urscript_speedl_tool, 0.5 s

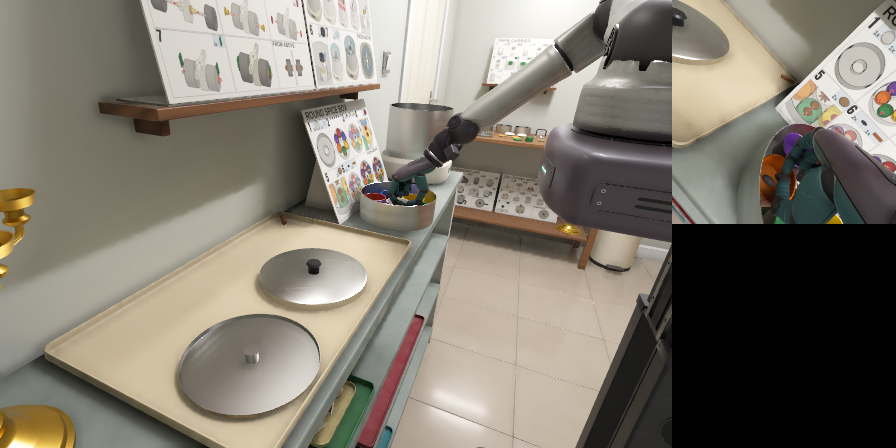R 193 348 927, 0 100 0, -99 0 17, 1, tips 17 34 106, 19 56 108, 7 45 65, -10 42 58, -22 41 53. Base. Camera 400, 2 40 92, 100 -4 0

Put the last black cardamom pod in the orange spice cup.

speedl(in_tool([0.000, -0.001, 0.008, 0.00, 0.00, 0.00]), a=5)
rq_move(255)
set_thumb([0.000, 0.000, 0.000])
set_index([0.000, 0.000, 0.000])
set_middle([0.000, 0.000, 0.000])
set_ring([0.000, 0.000, 0.000])
set_little([0.000, 0.000, 0.000])
set_base([0.000, 0.000, 0.000])
